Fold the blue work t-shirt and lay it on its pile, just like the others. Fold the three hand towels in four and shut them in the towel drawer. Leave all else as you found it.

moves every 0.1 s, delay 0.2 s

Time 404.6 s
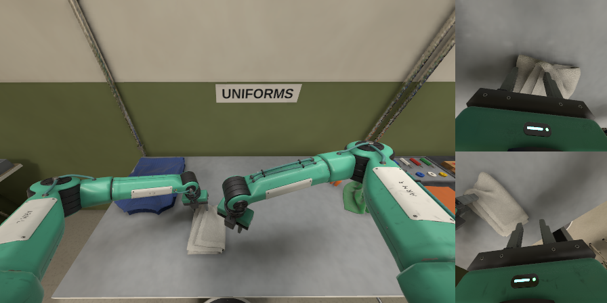C540 R506645308500600500587500452036e596574322 L466680346512599500599488502052e382593306 E500540

hold
R500499499
hold
L500500499500500500503
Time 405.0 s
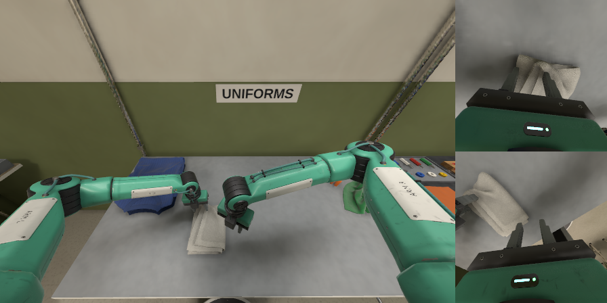C540 R506645308500600500587500452036e596575322 L466680346512599500599488502052e382593306 E500540

L500500499500500500503
hold
L500499499500500500497
hold
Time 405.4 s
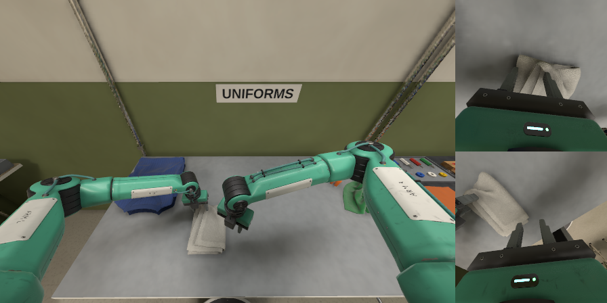C540 R506645308500600500587500452036e596574322 L466680346512599500599488502055e382593306 E500540

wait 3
L500500499
L500500499500500500503
L500501499
hold
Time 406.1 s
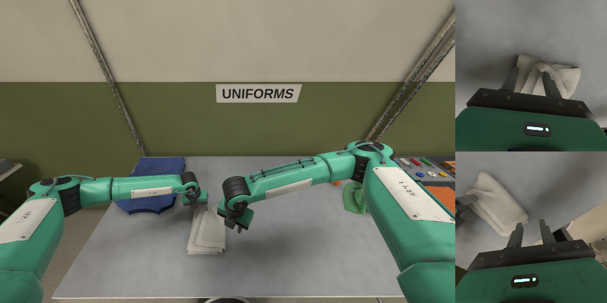C540 R506645308500600500587500452036e596574322 L466680346513599500599487502055e381593306 E500540

L501500499501500501497
hold
L500500499500500500497
L499500499
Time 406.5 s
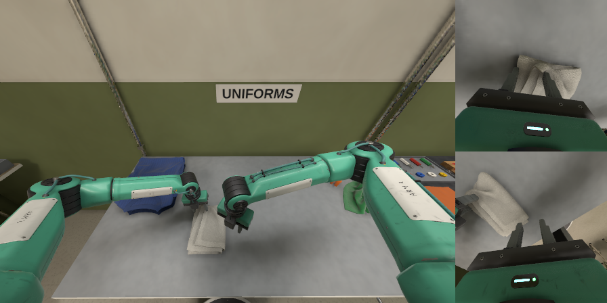C540 R506645308500600500587500452036e596574322 L466680346512599500599488502052e382594306 E500540

L497500499500500500494
L497500499
L497501499500500500495
L497501499
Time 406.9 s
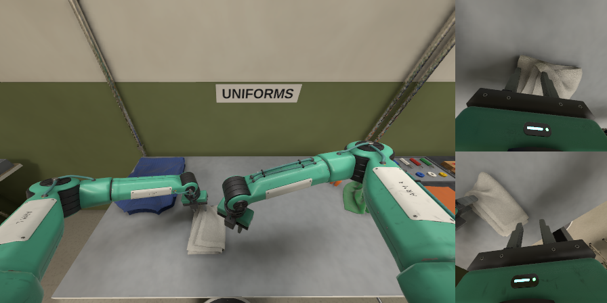C540 R506645308500600500587500452036e596574322 L465681346513599500599487502044e381594306 E500540

L497500499500500501495
L497500499
L498501499500500500495
L497501499
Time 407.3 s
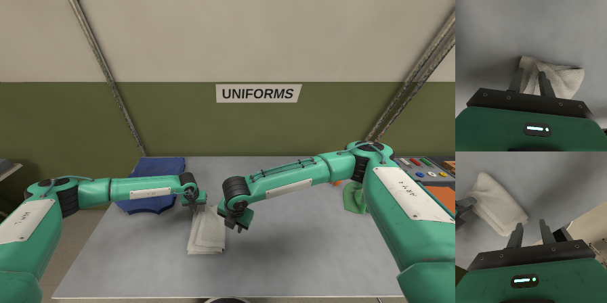C540 R506645308500600500587500452036e596574322 L464681346512599500599488502034e380594305 E500540

L497500499500500500495
L497500499
L498501499500500501495
L498501499
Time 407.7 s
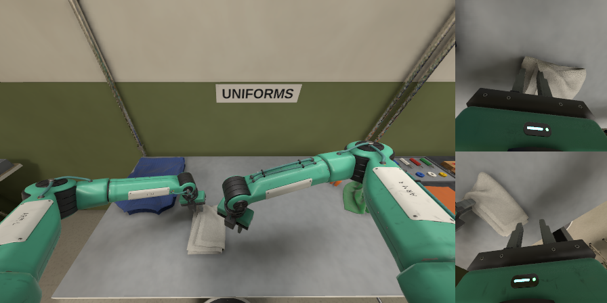C540 R506645308500600500587500452036e596574322 L463681346513599500599487502025e379594305 E500540

L497500499500500500495
L497500499
L498501499
hold
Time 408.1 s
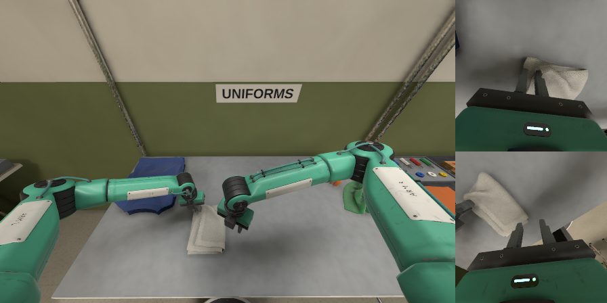C540 R506645308500600500587500452036e596574322 L462681346513599500599487502016e379593304 E500540

hold
hold
R515497504 L499481500500501501505
R530494510500501500500 L498462499500502501509
R539493512500504500500 L496453496501506503500
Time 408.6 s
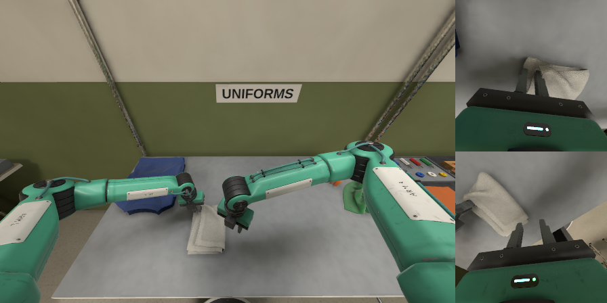C540 R506645308500600500588500452036e598574321 L462681346513599500599487502017e378592304 E500540

R541494513500508500500 L492455491501512506504
R541494515500510500500 L487457487501515508500
R540495516500510500500 L484461483501515507503e489473498
R538495515500509499500 L483466481500516505500
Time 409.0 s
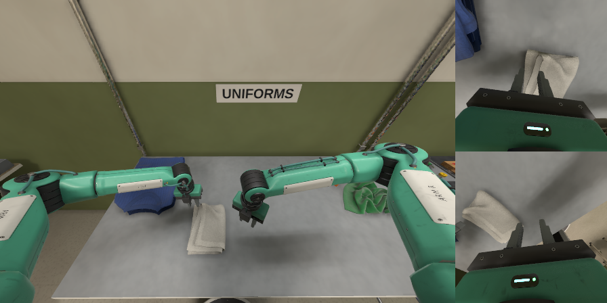C540 R522643314500600500583500445036e616571312 L458662344506600500599494489029e373582304 E500540

R535495514501509499500 L484471481500516503503
R532495513501509500500e524491480 L485476480500517502500
R531495512500509500500 L485478478500517501500
R529495512500509500500 L486481477499517500500
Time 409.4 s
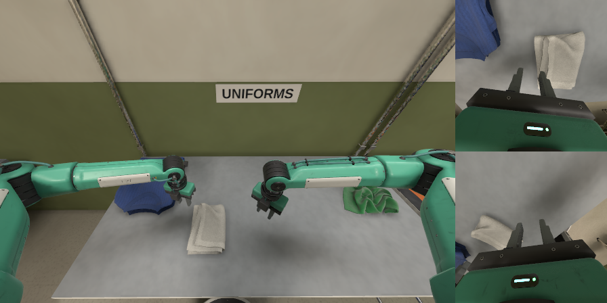C540 R538641320500600500575500433036e629568302 L451648336500600501594500466035e367573300 E500540

R526495511500508500500 L487486477499516500500
R515497507 L492492485500510500500
R505499502 L497497494500503500503
hold
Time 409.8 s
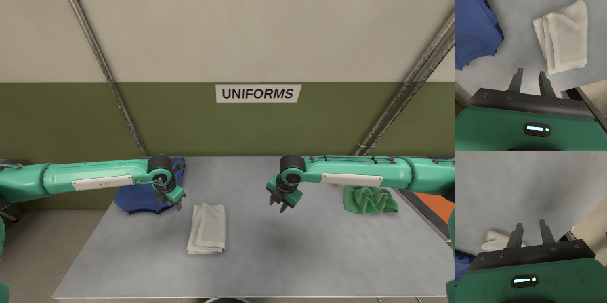C540 R550639326499600500566501425036e636566295 L445641327499600501583501444035e360570293 E500540

R500500499500501499500
hold
hold
hold
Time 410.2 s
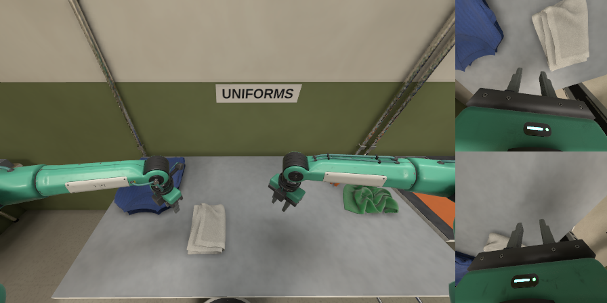C540 R550639326500600500565500424036e636566295 L445641327500600500583501444038e360570293 E500540

hold
hold
R499499499
R499499499
hold
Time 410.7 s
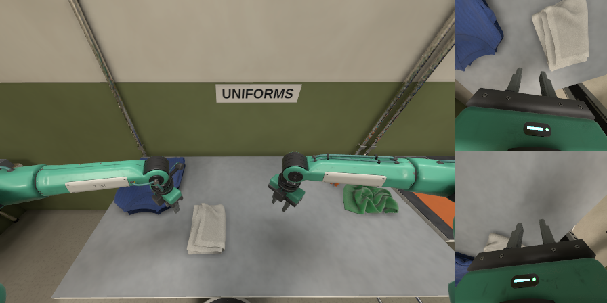C540 R550639326500600500565500424036e636566295 L445641327500600500583501444038e360570293 E500540

hold
B500499500
B500494500
B500487500
B500481501
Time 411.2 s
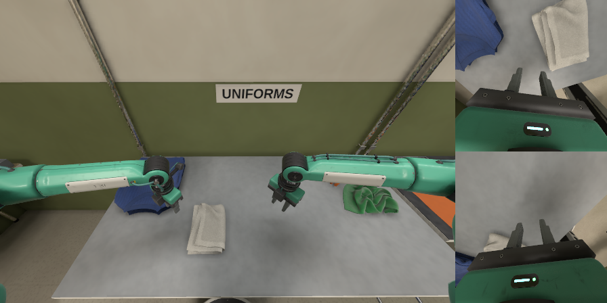C540 R550639326500600500565500424036e637566295 L446641327500600500583500444038e361570293 E500540

B501475501
L502499499 B501468500
B501462501
B500457501
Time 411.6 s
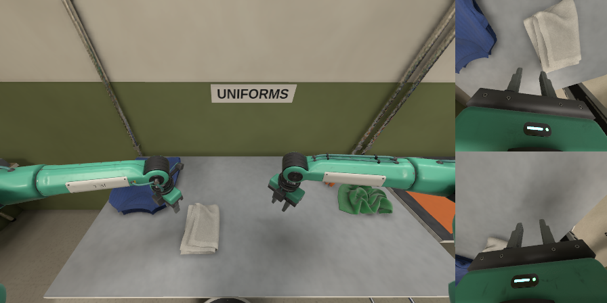C540 R550639326500600500565500424036e637566295 L446641327500600500583500444038e361570293 E500540

B501452501
B501447501
B501442501
B501438501
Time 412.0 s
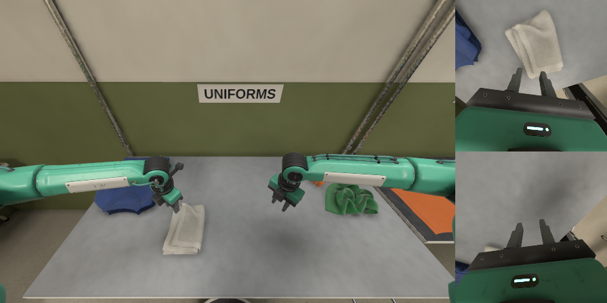C540 R550639326500600500565500424036e636566296 L445641327500600500583500444038e361570293 E500540

B501435501
B501433502
B501430502
B502428502
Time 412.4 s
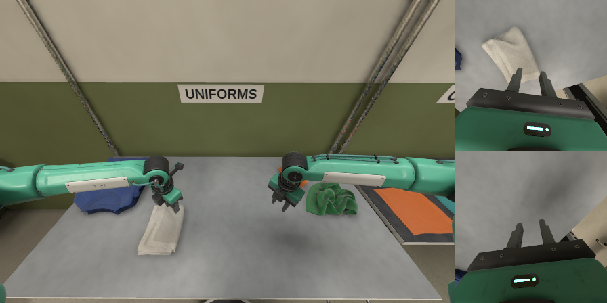C540 R550639326500600500565500424036e636566295 L445641327500600500583501444038e360570293 E500540

B502427501
B501427501
B501427501
B501427502
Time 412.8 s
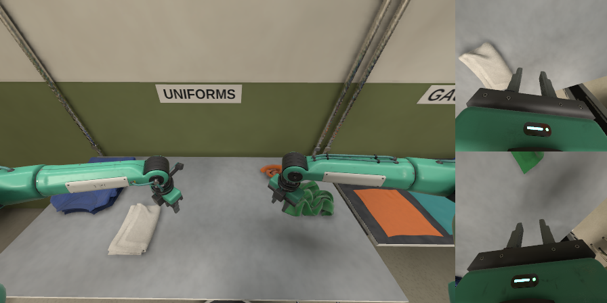C540 R550639326500600500565500424036e636566295 L445641327500600500583501444038e360570293 E500540

B501429502
B501431501
B502433501
B502436501
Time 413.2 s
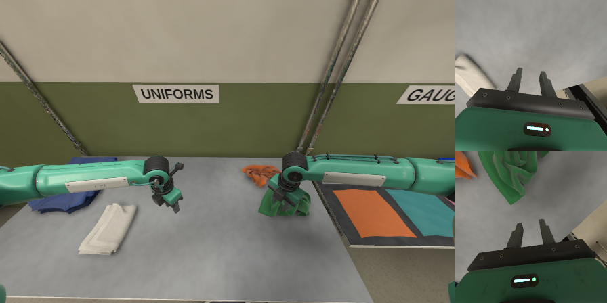C540 R550639326500600500565500424036e636566296 L445641327499600500583501444038e360570293 E500540

B501440501
B501444501
B501448502
B501453501
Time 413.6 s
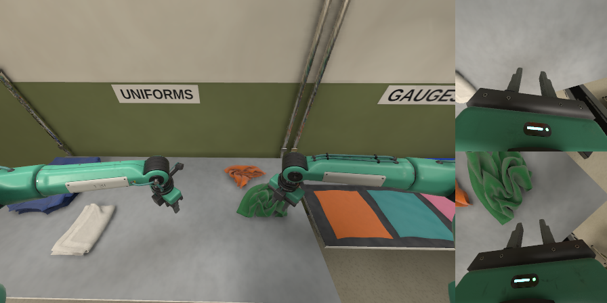C540 R550639326500600500565500424036e635566295 L445641327499600500583501444038e360570293 E500540

B500458501
B500464501
B501470501
B501476500
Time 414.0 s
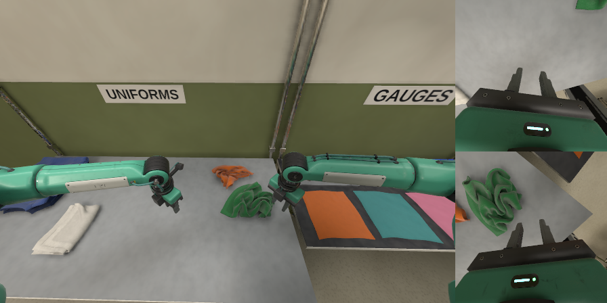C540 R550639326500600500565500424036e635566295 L445641327499600500583501444038e359570293 E500540

B500483500
B500490500
hold
hold
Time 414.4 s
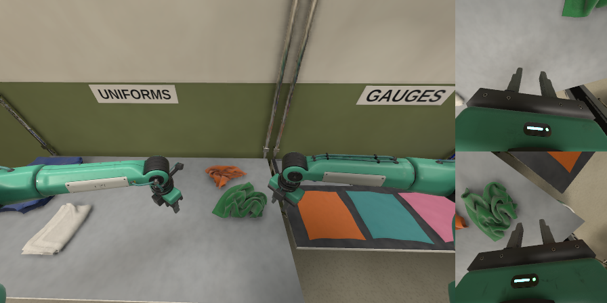C540 R550639326500600500565500424036e635566295 L445641327499600500583501444038e359570293 E500540

hold
hold
hold
hold
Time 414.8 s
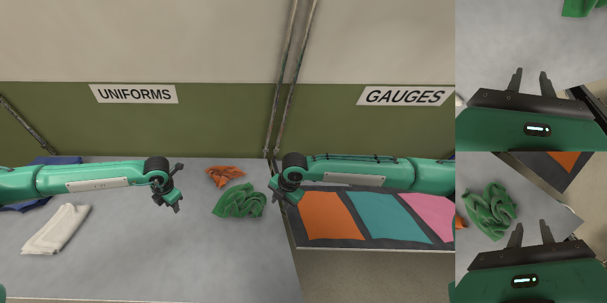C540 R550639326500600500565500424036e636566295 L445641327500600500583501444038e360570293 E500540

R500501499 L500501499
R500508499e499509501 L500508499e501509501
R500517499e499518501 L500517499e501517501
R500523499e499522501 L500523499e501522501
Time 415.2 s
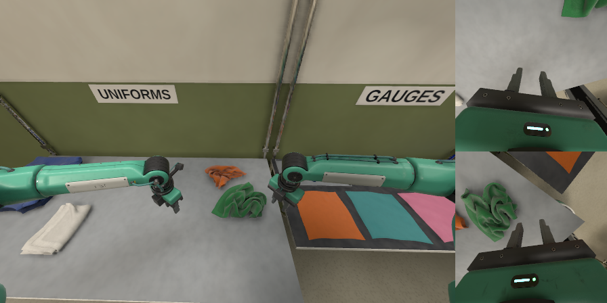C540 R550639326500600500565500424036e636566296 L445642327500600500583501444038e360570293 E500540

R500522499e499521501 L500522500e501522501
R500520499e499521501 L500520499e501521501
R500518499e499520501 L500518499e501520501
R500512499e500517501 L500513499e500517501
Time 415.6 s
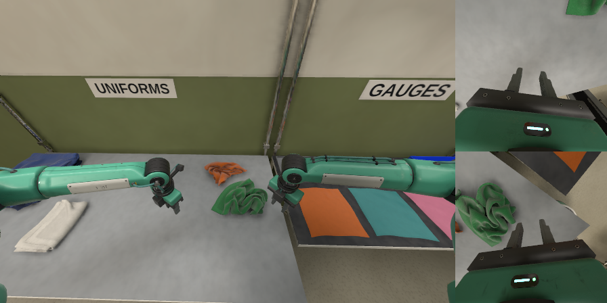C540 R550641326500600500565500424036e636567296 L445643327499600500583501444038e360571293 E500540

Le501510501
R500500499
hold
hold
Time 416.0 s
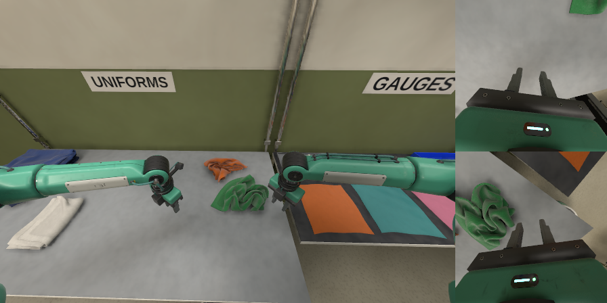C540 R550638326500600500565500424036e636566295 L445641327500600501583501444038e360570293 E500540

hold
R499495516499507500500 L513500505500499499500
R498491532499514500500 L527500512499498499500
R497492540498517500500 L532501515499498499500
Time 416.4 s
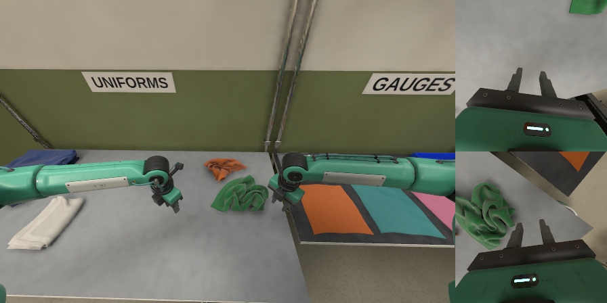C540 R550638329500600500562500422036e635566297 L447641328500600501583500444038e362570295 E500540

R496494539498518499500 L530502515499498498500
R494495538499518499500 L528502513499498498500
R492496537499517500500e478499519 L526502512500498498500
R492498536499517500500 L524503512500498498500e522502517
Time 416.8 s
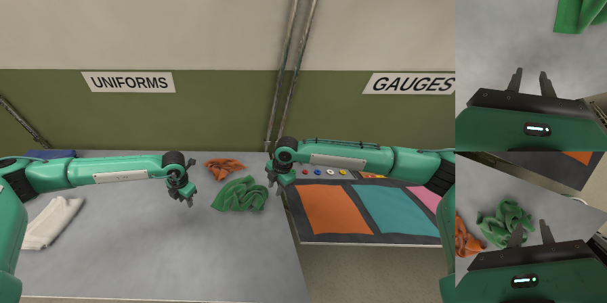C540 R548635346501600497540497408036e628565303 L460642334502600498585497447038e372573305 E500540

R491498537499517499500 L522503512499498498500
R490500536499515499500 L521504511500498498500
R488504535498514500500 L519507510500498499500
R485507535498513500500 L518508510500498499500
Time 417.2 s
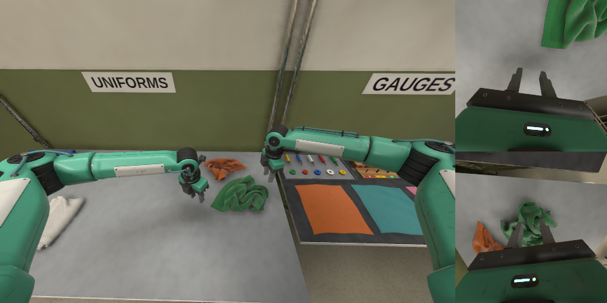C540 R544635362500600494516494402036e618565311 L470644339505600497586494450038e380574311 E500540

R482511535498512500500 L518510510499497499500
R479516535497512500500 L516513510499497499500
R477519535497512499500 L515515509500498499500
R474523534498512499500e446514518 L513516508500498499500
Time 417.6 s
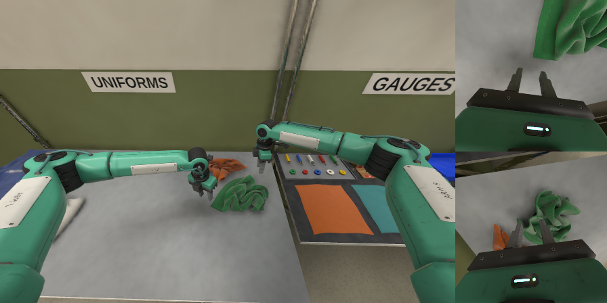C540 R537640378498599489497489401036e603570319 L478649344506600496588493453038e388578315 E500540

R475522530498511500500 L511515508500498499500
R484514518499506500500 L507509504
hold
hold
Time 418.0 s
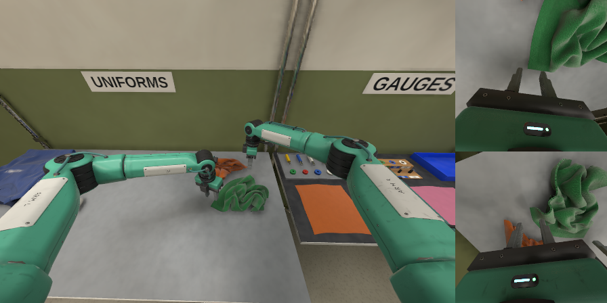C540 R528649390497599485483485403036e584575324 L483655347507600496589491455038e394581316 E500540

R501498498501500500500
L500499500
hold
hold
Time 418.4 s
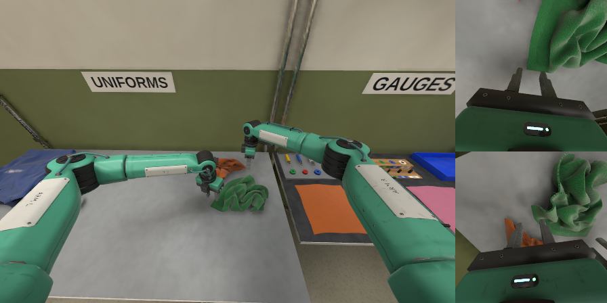C540 R527648391497599486482486403036e583575325 L483655347507600496589492455038e393581317 E500540

R500499499
hold
hold
R499506497499498500497 L500504498500500499497
R499513494499497500496 L501509497500500499497
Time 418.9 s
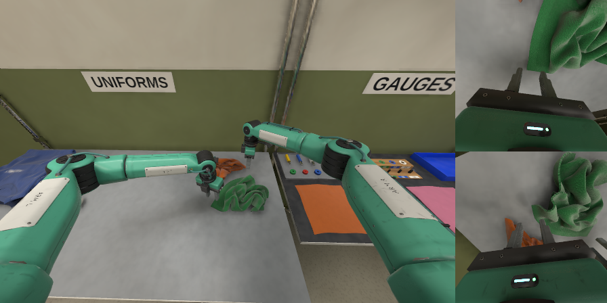C540 R527649391497599486482486403036e583575325 L483655347507600496589492455038e394581317 E500540

R498517493499496500500 L501511497
R499517493499495500500 L502511497
R499516493499496500500 L501511497500501500500
R499516494499498500500 L501511498
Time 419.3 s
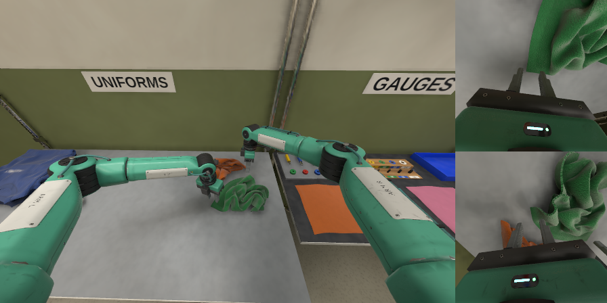C540 R527655389498599484488484402032e582579325 L483659347508600496589491455035e394584316 E500540

R499516494 L501511499
R500516494 L501511498
R501516494 L501511498
R500515494e495506499 L501510498
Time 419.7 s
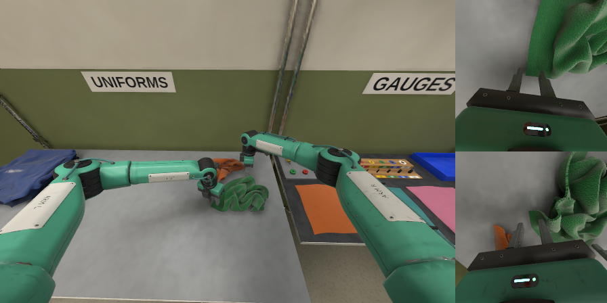C540 R526663387499599483490483402032e581583324 L484665346508600496589491454035e395587316 E500540

R500509496 L501506499
hold
L500499499
hold
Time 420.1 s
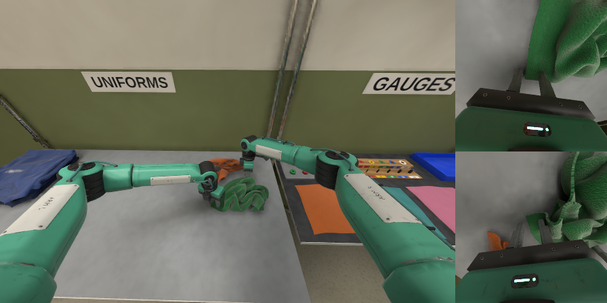C540 R526667386499599483490483402032e580585324 L484668346508600496589491455035e396589316 E500540

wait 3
R501498498
hold
hold
R500499499
hold
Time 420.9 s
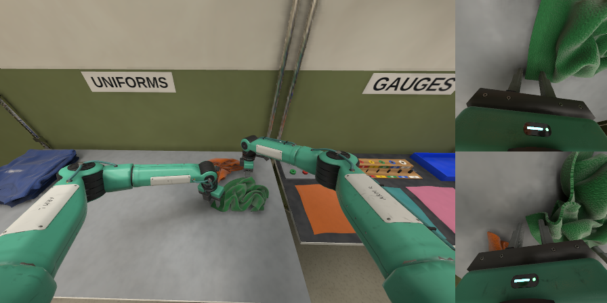C540 R526667386499599483490483402032e581585323 L484668346508600496589491455035e396588316 E500540

R500500499 L500500499
R500501498 L500501499
R500502498 L500502499
R500502498 L501502499
R500502498 L501503499
R500503498
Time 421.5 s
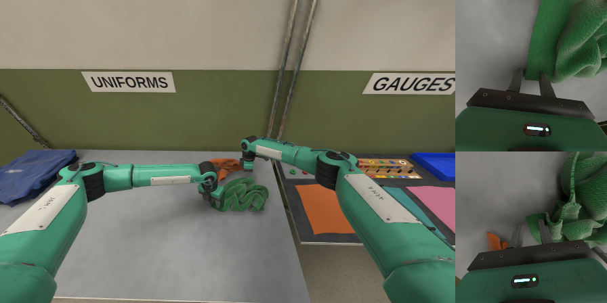C540 R526668385499599483490483402032e581585323 L484668346508600496589491455035e396589316 E500540

hold
hold
hold
hold
R500502498499499500496 L501502498500500500496
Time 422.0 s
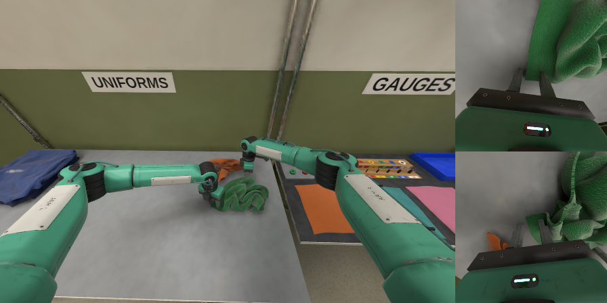C540 R526668386499599484490484402032e581586324 L484668347508600496589491455035e396589316 E500540

R500502497 L502502498
R500502496499500501496 L503502497499500499492
R500502495 L503502497
R500501495499500500496 L503502497500500500495
R500501495
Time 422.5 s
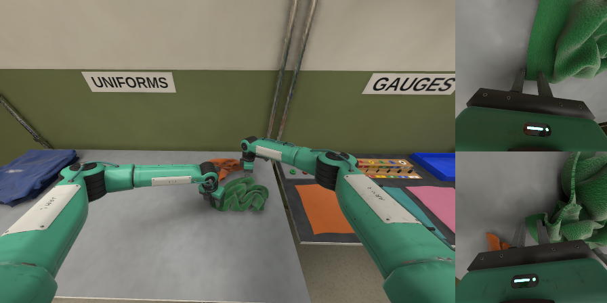C540 R526668385498599483490483402024e581586324 L484668346508600496589491455027e396589316 E500540

R500501495500500500496 L503501497500500500495
L504502497
R500501496499500500496 L503502497500500500495
R500501496499500500500 L503502497
